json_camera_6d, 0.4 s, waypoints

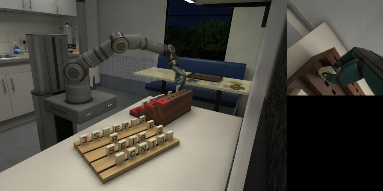R 204 -54 1065, -17 97 18, 77 25 -59, 3, tips 13 29 104, 13 50 105, 5 38 53. Base. Camera 1274, 4 -95 -32
{"arm": {"position": [0.204, -0.054, 1.065], "rotation": [0.616, -0.037, 0.787, 0.769, 0.248, -0.590], "gripper": 0.003, "thumb": [0.013, 0.029, 0.104], "index": [0.013, 0.050, 0.105], "middle": [0.005, 0.038, 0.053]}, "base": [0.000, 0.000, 0.000]}

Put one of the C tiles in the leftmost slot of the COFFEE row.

{"arm": {"position": [0.204, -0.045, 1.068], "rotation": [0.617, -0.038, 0.786, 0.768, 0.248, -0.591], "gripper": 0.000, "thumb": [0.013, 0.035, 0.102], "index": [0.014, 0.044, 0.103], "middle": [0.005, 0.038, 0.053]}, "base": [0.000, 0.000, 0.000]}
